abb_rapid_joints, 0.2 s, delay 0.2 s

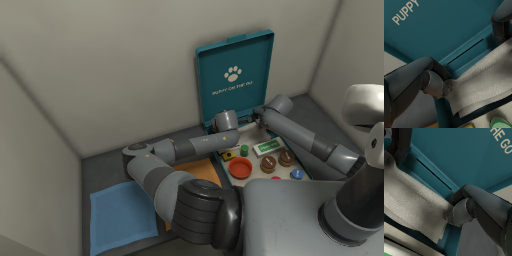R joints 43 12 -48 70 22 -61 28, 655 12 59, -4 -8 -100, 91 41 -8, 1, tips 17 41 122, 25 59 124, 6 57 123, -14 42 57. L joints 43 54 -71 104 26 -70 96, 589 179 68, -4 -7 -100, -91 -40 7, 0, tips 18 -43 121, 25 -61 124, 6 -58 123, -14 -42 56. Torso joints 702. Base. Camera -96 179 930, 64 13 -76, 9 -99 -9
T_ROB_R: MoveAbsJ [42.6,12.2,-47.7,69.5,21.9,-61.3,27.9], vmax, fine, tool0;
T_ROB_R: g_MoveTo 1.2;
T_ROB_R: Set_thumb [17.4,40.7,122.1];
T_ROB_R: Set_index [24.6,59.4,124.2];
T_ROB_R: Set_middle [5.6,57.5,122.9];
T_ROB_R: Set_ring [-13.5,42.5,56.6];
T_ROB_L: MoveAbsJ [43.4,53.6,-70.7,103.6,25.7,-70.1,96.3], vmax, fine, tool0;
T_ROB_L: g_MoveTo 0.2;
T_ROB_L: Set_thumb [17.9,-43.0,120.6];
T_ROB_L: Set_index [24.8,-61.4,124.4];
T_ROB_L: Set_middle [5.6,-58.0,123.4];
T_ROB_L: Set_ring [-13.5,-42.5,56.2];
Set_torso [702.1];
Set_base [0.0,0.0,0.0];

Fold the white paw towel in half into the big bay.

T_ROB_R: MoveAbsJ [47.0,11.6,-50.1,64.0,28.0,-62.2,27.4], vmax, fine, tool0;
T_ROB_R: g_MoveTo 0.0;
T_ROB_R: Set_thumb [19.2,58.4,114.8];
T_ROB_R: Set_index [23.6,48.5,120.1];
T_ROB_R: Set_middle [5.6,50.0,119.6];
T_ROB_R: Set_ring [-13.4,42.5,56.5];
T_ROB_L: MoveAbsJ [44.7,52.4,-69.9,100.3,32.4,-69.6,92.6], vmax, fine, tool0;
T_ROB_L: g_MoveTo 0.0;
T_ROB_L: Set_thumb [19.6,-58.5,113.3];
T_ROB_L: Set_index [23.9,-49.2,120.3];
T_ROB_L: Set_middle [5.6,-48.9,119.0];
T_ROB_L: Set_ring [-13.4,-42.5,56.1];
